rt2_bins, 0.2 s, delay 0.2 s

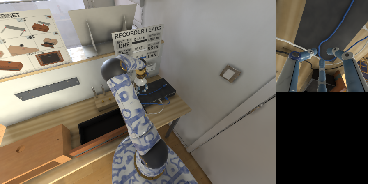R 489 -236 917, 0 0 -100, -99 16 0, 30, tips 0 -23 146, 20 12 146, -20 12 146. Base. Camera 5 107 1568, 55 -37 -75, -55 -83 0

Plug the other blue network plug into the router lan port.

0 131 123 129 127 123 119 221 128 132 126 124 126 126 132 125 126 128 128 128
